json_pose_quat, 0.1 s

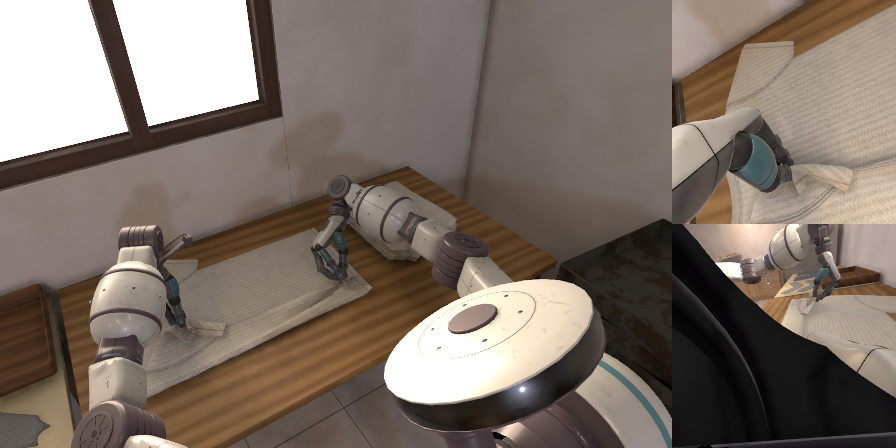R 829 -200 46, -66 0 -75, 6 100 -5, 0, tips 20 51 153, 31 60 154, 6 66 154. L 898 250 55, -55 -9 -83, -82 -13 56, 0, tips 20 -46 153, 30 -62 155, 7 -62 153. Base. Camera -66 318 962, 71 -40 -58, -52 -86 -3
{"right": {"position": [0.829, -0.200, 0.046], "rotation": [0.353, -0.037, -0.935, 0.015], "gripper": 0.000, "thumb": [0.020, 0.051, 0.153], "index": [0.031, 0.060, 0.154], "middle": [0.006, 0.066, 0.154]}, "left": {"position": [0.898, 0.250, 0.055], "rotation": [0.222, 0.727, -0.621, -0.189], "gripper": 0.000, "thumb": [0.020, -0.046, 0.153], "index": [0.030, -0.062, 0.155], "middle": [0.007, -0.062, 0.153]}, "base": [0.000, 0.000, 0.000]}

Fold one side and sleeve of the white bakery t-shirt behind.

{"right": {"position": [0.832, -0.202, 0.040], "rotation": [0.356, -0.037, -0.934, 0.018], "thumb": [0.026, 0.085, 0.138], "index": [0.028, 0.039, 0.144], "middle": [0.007, 0.055, 0.149]}, "left": {"position": [0.905, 0.249, 0.045], "rotation": [0.225, 0.729, -0.617, -0.193], "thumb": [0.026, -0.080, 0.139], "index": [0.028, -0.039, 0.144], "middle": [0.007, -0.053, 0.149]}}
